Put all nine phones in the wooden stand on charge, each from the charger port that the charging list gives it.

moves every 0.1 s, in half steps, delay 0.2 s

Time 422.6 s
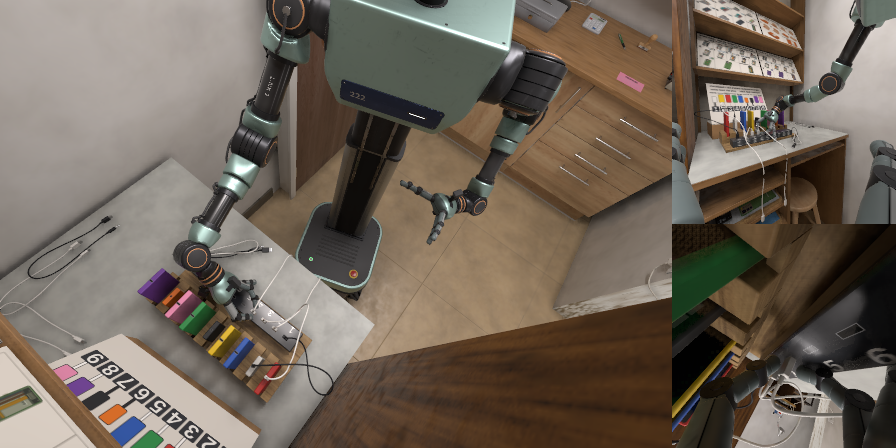C564 R468733287555572457511545589057t500488644i512604627m488520641e468669382 L582701359406480472470505595126t500596632i512397628m488397628e652649420

R499508511m500512504
R492498522m500511504
R484484534m500510504
R480466548498500501500m500508504
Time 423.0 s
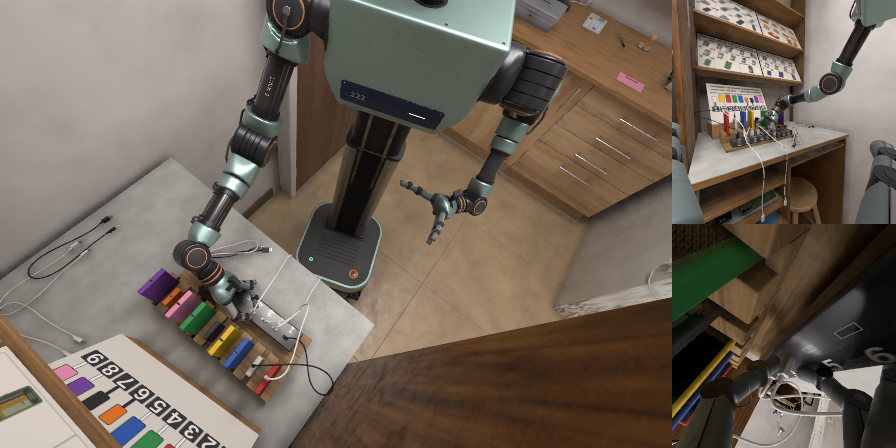C564 R468733288555572457511545589057t500488644i512604628m488521642e468669382 L582701359406480472470505595126t500596632i512397628m488397628e652649420

R479450559t500501500m500500501
R486438561495496504500t500501500m500494500
R492434556493490511500t500500501m500493500
R496450539488480523500t500499501m500494500
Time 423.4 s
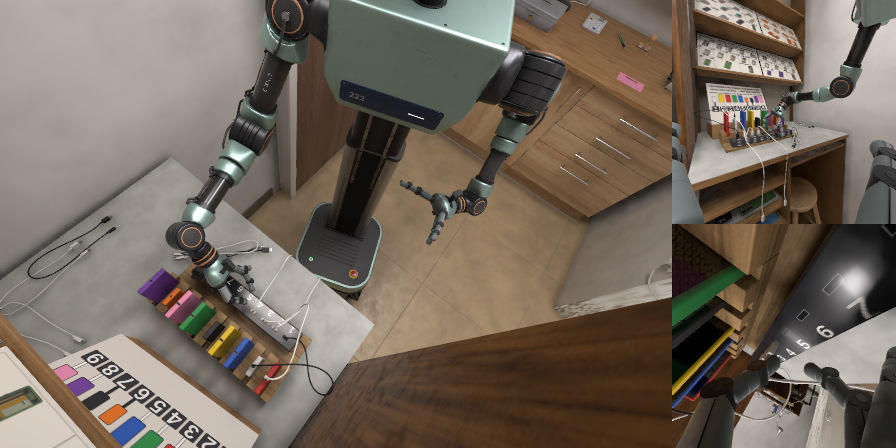C564 R464726297554572457511545589062t500487644i512604628m488529646e465672394 L582701358406480472470505595126t500596632i512397628m488397628e652649420

R497466521483472532500
R495476509485474528500
R494482508490482519500
R497490505495490509500m500499501
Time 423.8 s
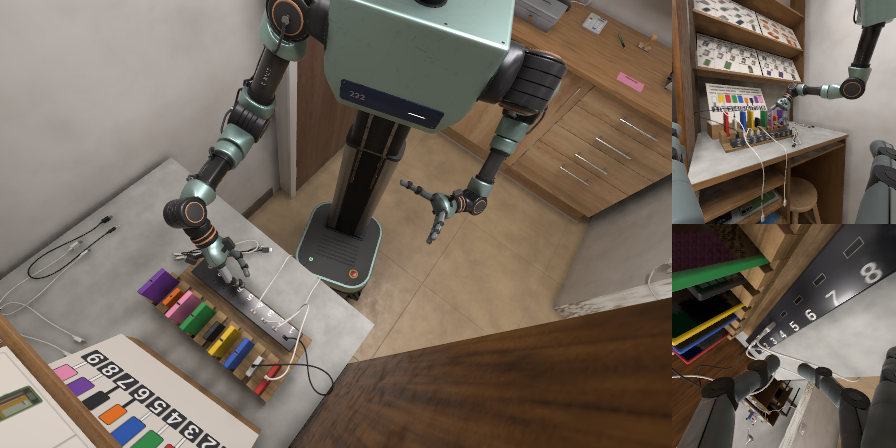C564 R462716306547577457491553584059t500487645i512604628m488522646e462673405 L582701359406480472470505595126t500596632i512397628m488397628e652649420

hold
R500498500t500499500
R500498500
hold
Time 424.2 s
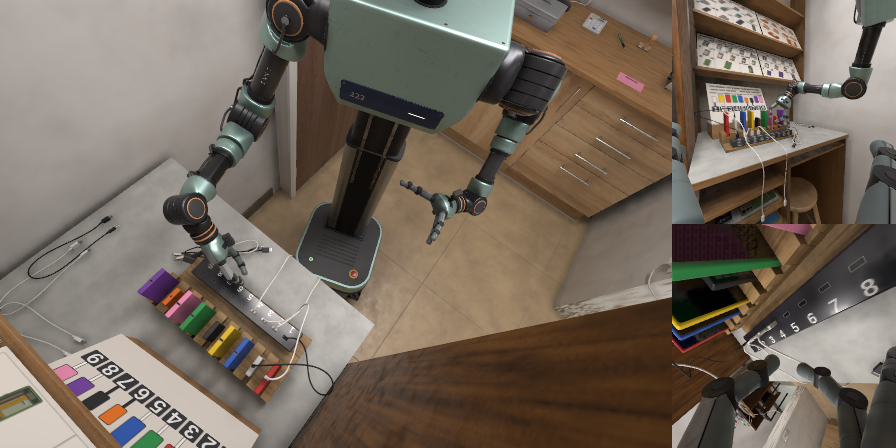C564 R461713307544579457479555581058t500487645i512604628m488521647e461673407 L582701359406480472470505595126t500596632i512397628m488397628e652649420

hold
B498496499
B495486498
B491477497
B490476496
B494486497
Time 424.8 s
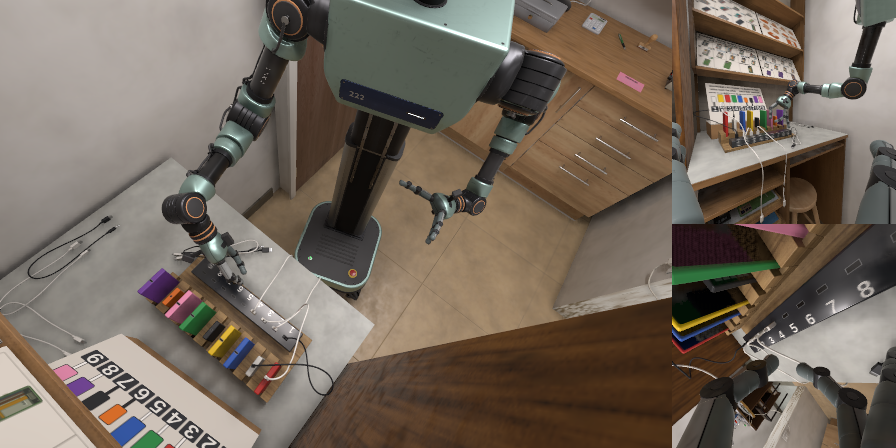C564 R460713308544579457479555581059t500486645i512604628m488521647e459673408 L581701359406480472471504595126t500596632i512397628m488397628e650649421

hold
hold
hold
hold
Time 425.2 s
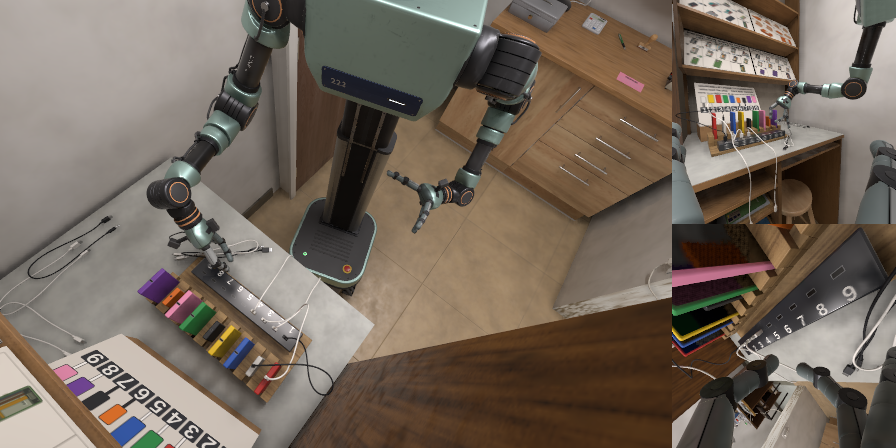C564 R451713316544578456481556580059t500486645i512604628m488521647e454673414 L572700367406480473471506596126t500596632i512397628m488397628e644649425

hold
hold
hold
hold
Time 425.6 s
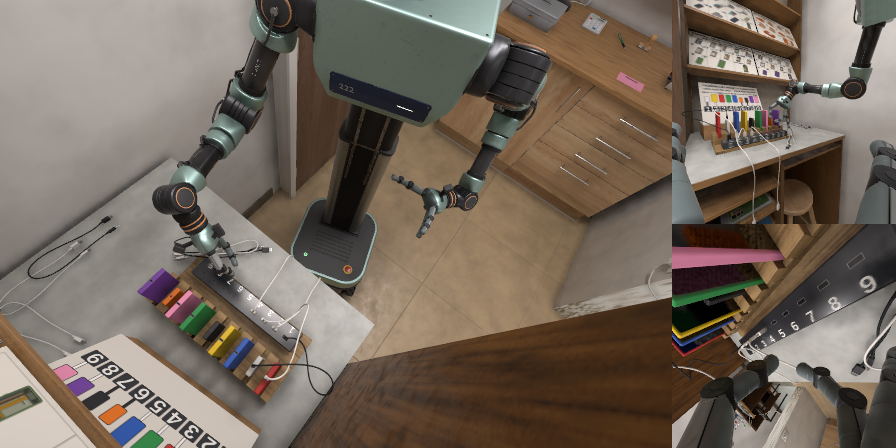C564 R454713312543579457480555581059t500486645i512604628m488521647e454673413 L576701363406480473471504596126t500596632i512397628m488397628e645649425

hold
R483504504500496513500
R459510513499490527500
R433516522498484538500
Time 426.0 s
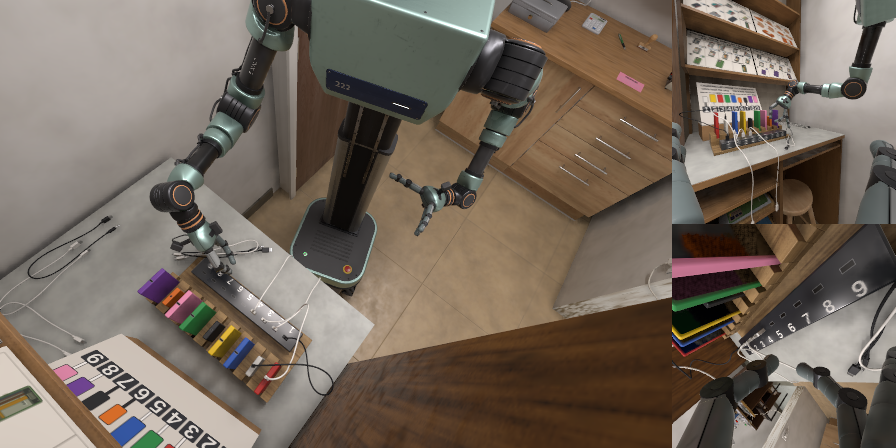C564 R453713314544579457480555581059t500486645i512604628m488521647e454673414 L574701365406480473471505596126t500596632i512397628m488397628e644649425

R415520526500482547500
R406518528502480553500
R405512530504478554500
R406506531508476553500
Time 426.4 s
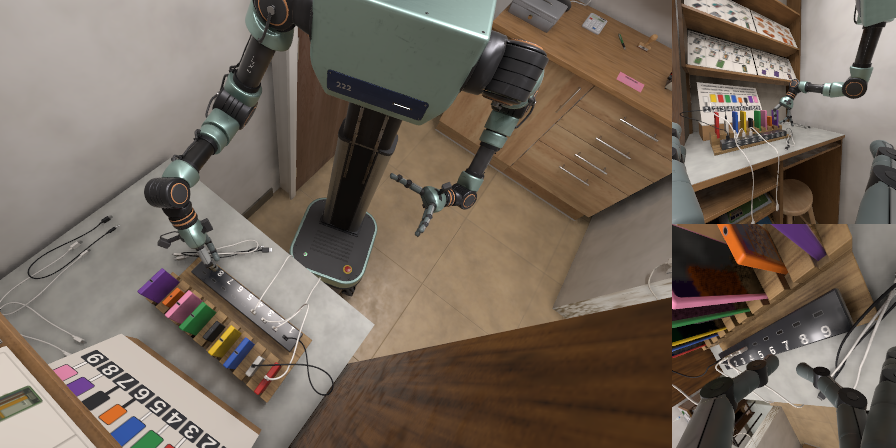C564 R439717317526588460458548577059t500486645i512604628m488521647e451671416 L574701365406480473471505596126t500596632i512397628m488397628e644649425

R406504531509478552500
R403506534512478552500
R410514533515480550500
R439542527512484539500
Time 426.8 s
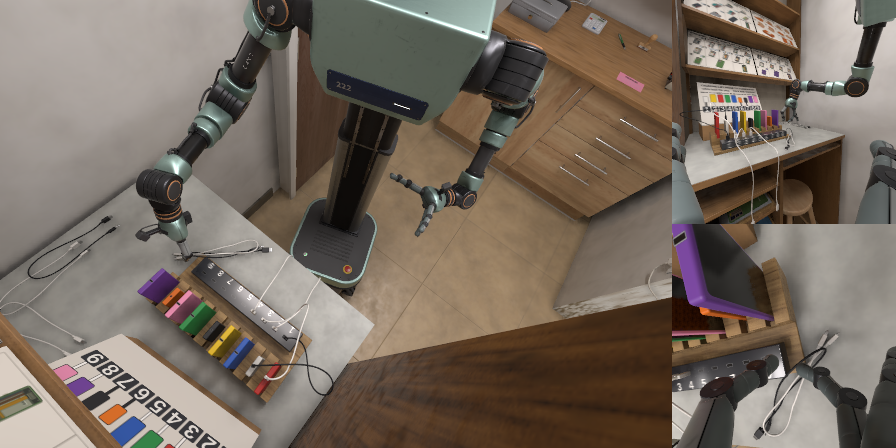C564 R418719324496594466431521569059t500486645i512604628m488521647e446669419 L574701364406480473471505596126t500596632i512397628m488397628e644649425

R474568519508490525500
R499566511505496512500
R511546507
R511524504
